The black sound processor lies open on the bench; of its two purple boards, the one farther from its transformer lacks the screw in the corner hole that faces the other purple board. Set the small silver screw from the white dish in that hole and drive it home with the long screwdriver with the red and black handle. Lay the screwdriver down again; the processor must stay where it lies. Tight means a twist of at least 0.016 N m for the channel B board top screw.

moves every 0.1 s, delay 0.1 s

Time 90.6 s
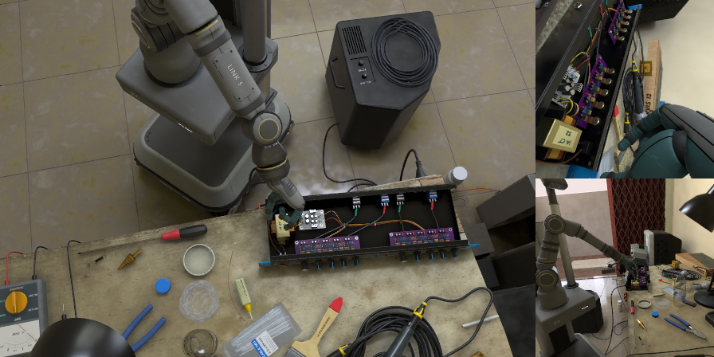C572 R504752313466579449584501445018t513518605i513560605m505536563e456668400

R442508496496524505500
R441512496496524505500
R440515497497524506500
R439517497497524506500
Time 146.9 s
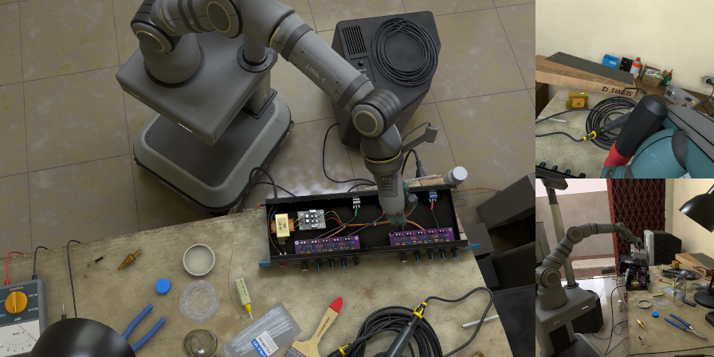C572 R563724312545589493484500401011t514523605i512557606m506537563e485686395

Rt487506500i512495500
Rt492507500i507494500
Rt499508499i501493499
Rt505508500i497492499
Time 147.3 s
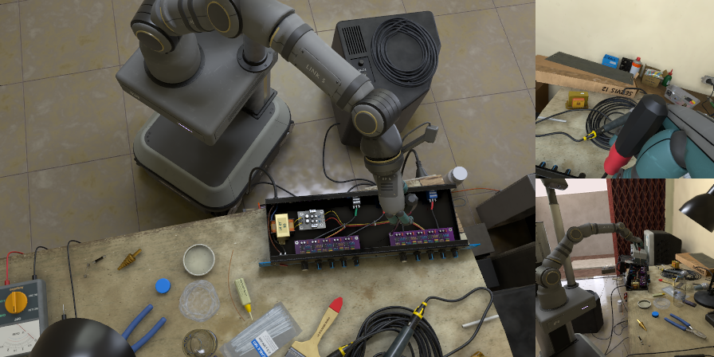C572 R563724312545589493484500401007t501526605i524555605m506537563e485686395

Rt507508500i496492499
Rt506504500i496495499
Rt506503500
Rt507503499i496496498
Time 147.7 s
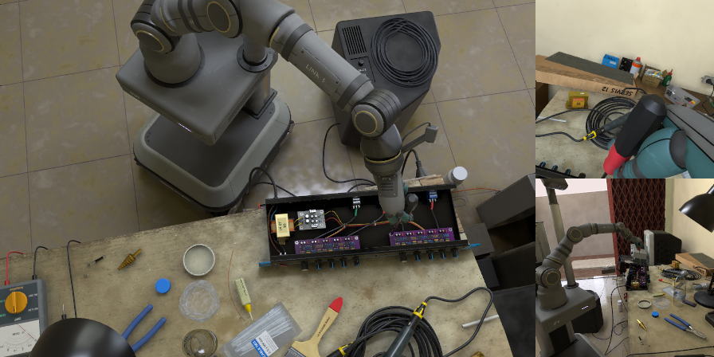C572 R563724312545589493484500401000t503532605i523550606m506537563e485686395

Rt508503498i496496498
Rt508504498i495496498
Rt509505498i495496498
Rt508506498i495496498
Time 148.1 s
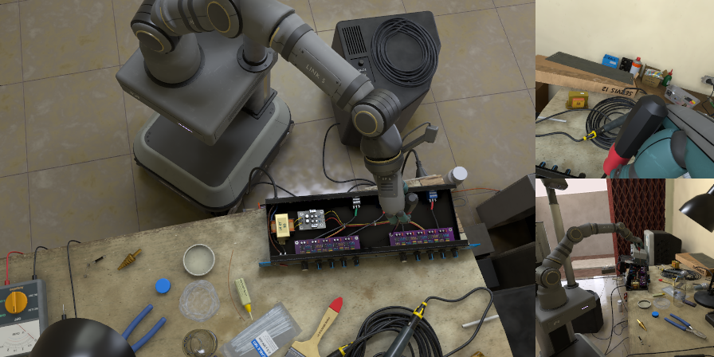C572 R563724312545589493484500401004t506528605i519551605m506537563e485686395

Rt508507498i497495499
hold
Rt504499500i499503501
Rt502496500i499505500
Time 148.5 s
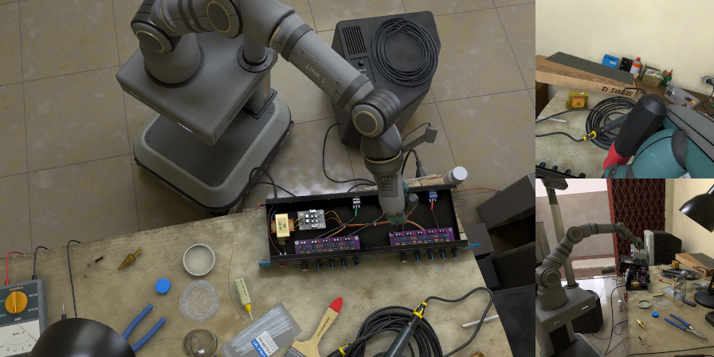C572 R563724312545589493484500401006t512526605i513553606m506537563e485686395

Rt500496500i499505500
Rt495498500i504503500
Rt489501500i509500500
Rt487505500i512496500
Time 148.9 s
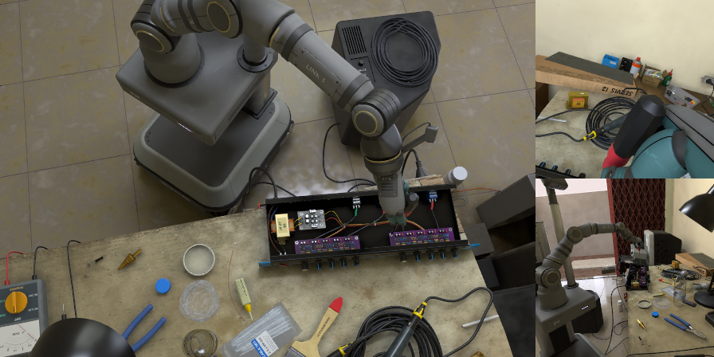C572 R563724312545589493484500401012t513523605i513557606m506537563e485686395

Rt490507499i509494499
Rt497507499i504493499
Rt503508499i498492499
Rt506508500i495492499
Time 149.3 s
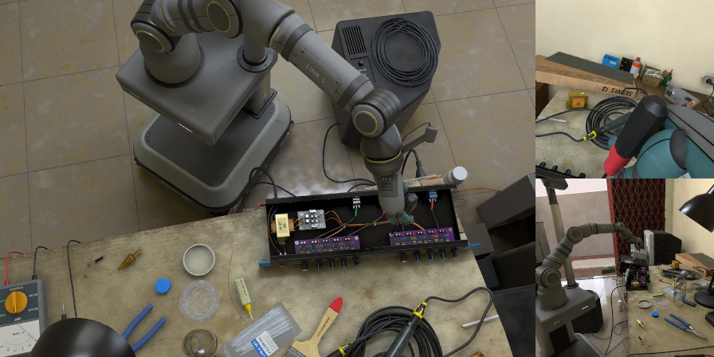C572 R563724312545589493484500401005t500528605i525553605m506537563e485686395

Rt507505500i496495499
Ri497496499
Rt507503499i497496498
Rt507504499i496496498
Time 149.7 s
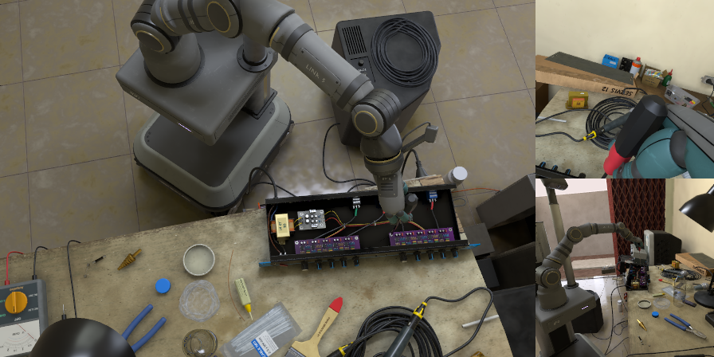C572 R563724312545589493484500401000t503531605i522550606m506537563e485686395

Rt507504499i495496498
Rt508505498i495496498
Rt509506498i495496498
hold
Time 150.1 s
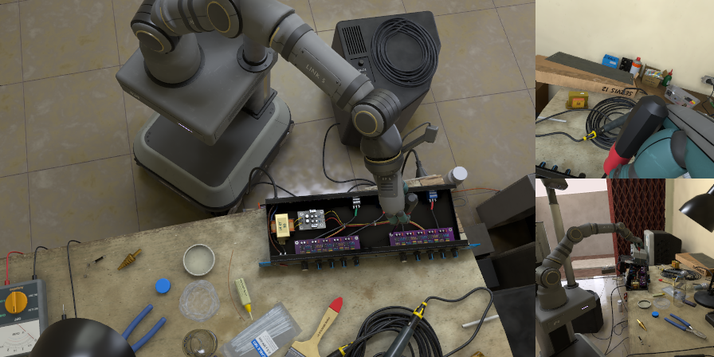C572 R563724312545589493484500401004t506528605i517552605m506537563e485686395

Rt507507498i498495499
Rt504500500i498502501
Rt503497499i499504500
Rt502496500i499505500
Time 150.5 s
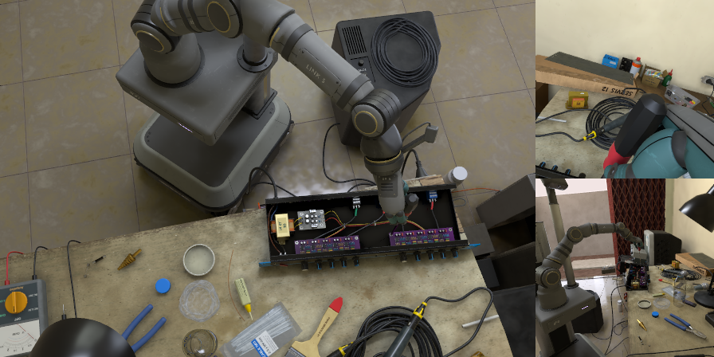C572 R563724312545589493484500401006t512527605i513553605m506537563e485686395

Rt498497500i502503500
Rt491499500i507501500
Rt487503500i511497500
Rt487506500i511495500
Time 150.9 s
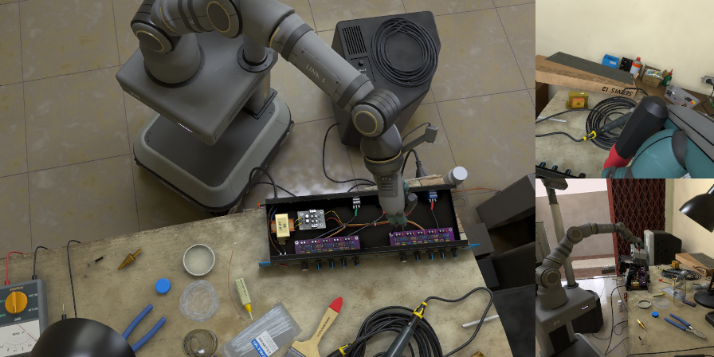C572 R563724312545589493484500401012t511523605i515558606m506537563e485686395

Rt494507500i506494500
Rt501508499i500493499
Rt506509499i496491498
Rt507506499
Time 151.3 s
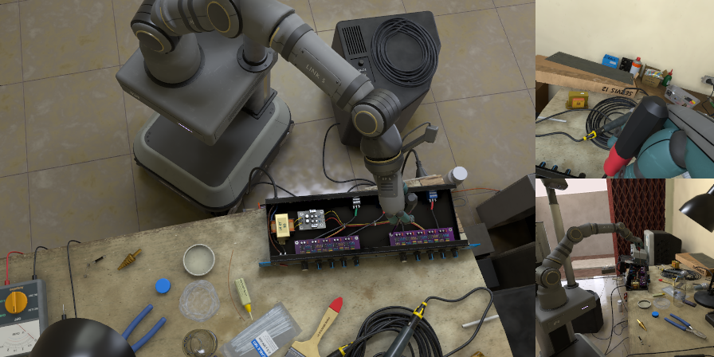C572 R563724312545589493484500401004t500528605i525553606m506537563e485686395

Ri497495499
Rt506503500i496496499
Rt507503499
Rt507504499i495496498
